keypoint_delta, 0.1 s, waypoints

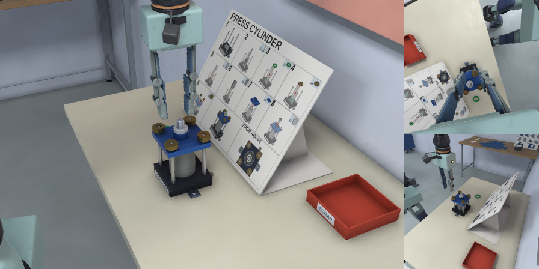R -54 437 793, 0 100 0, -95 0 -32, 37. Base. Camera 1474, -1 54 84, 100 1 0

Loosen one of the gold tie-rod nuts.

R485499532502500490497501512 B500500500
